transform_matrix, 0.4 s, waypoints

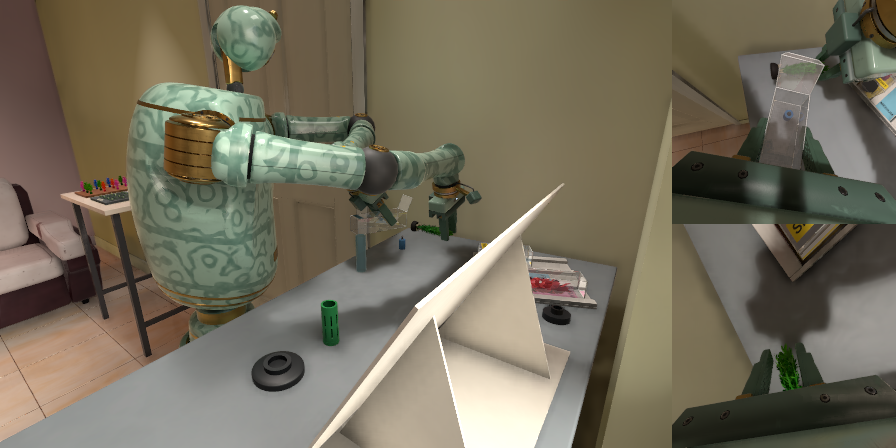R 622 90 843, 15 21 -97, -68 -69 -26, 32. L 448 82 895, 55 26 -80, 41 -91 -1, 44. Base. Camera 318 -856 1178, 0 95 -30, 100 -1 -4
right matrix: 0.720 -0.677 0.153 0.622 -0.693 -0.690 0.210 0.090 -0.036 -0.257 -0.966 0.843; gripper: 0.032
left matrix: 0.726 0.414 0.549 0.448 0.324 -0.910 0.258 0.082 0.606 -0.009 -0.795 0.895; gripper: 0.044
base: 0.000 0.000 0.000

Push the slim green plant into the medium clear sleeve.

right matrix: 0.728 -0.634 0.260 0.620 -0.682 -0.707 0.187 0.018 0.065 -0.314 -0.947 0.923; gripper: 0.030
left matrix: 0.823 0.110 0.557 0.445 0.086 -0.994 0.070 0.044 0.561 -0.009 -0.828 0.942; gripper: 0.042
